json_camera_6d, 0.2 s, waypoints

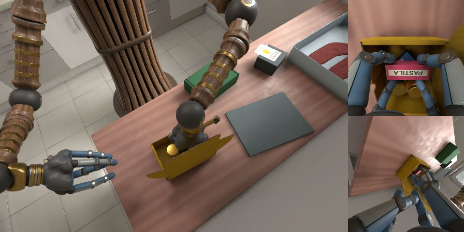R -240 178 629, 75 7 65, 58 -55 -60, 0, tips 0 29 159, 32 5 190, -1 36 190, -32 4 189. L 67 126 761, 7 45 89, 95 24 -20, 81, tips 0 51 179, 50 0 178, 0 -50 178, -50 0 178. Base. Camera 1575, -8 -46 -89
{"right": {"position": [-0.240, 0.178, 0.629], "rotation": [-0.319, -0.830, 0.457, 0.576, -0.553, -0.603], "gripper": 0.000, "thumb": [0.000, 0.029, 0.159], "index": [0.032, 0.005, 0.190], "middle": [-0.001, 0.036, 0.190], "ring": [-0.032, 0.004, 0.189]}, "left": {"position": [0.067, 0.126, 0.761], "rotation": [0.304, -0.858, 0.414, 0.950, 0.239, -0.202], "gripper": 0.081, "thumb": [0.000, 0.051, 0.179], "index": [0.050, 0.000, 0.178], "middle": [0.000, -0.050, 0.178], "ring": [-0.050, 0.000, 0.178]}, "base": [0.000, 0.000, 0.000]}

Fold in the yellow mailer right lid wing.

{"right": {"position": [-0.239, 0.178, 0.629], "rotation": [-0.319, -0.831, 0.457, 0.576, -0.552, -0.602], "gripper": 0.000, "thumb": [0.000, 0.031, 0.158], "index": [0.032, 0.005, 0.190], "middle": [-0.001, 0.035, 0.189], "ring": [-0.033, 0.004, 0.189]}, "left": {"position": [0.066, 0.115, 0.741], "rotation": [0.304, -0.858, 0.414, 0.950, 0.239, -0.202], "gripper": 0.081, "thumb": [0.000, 0.051, 0.179], "index": [0.051, 0.000, 0.179], "middle": [0.000, -0.051, 0.178], "ring": [-0.050, 0.001, 0.178]}, "base": [0.000, 0.000, 0.000]}
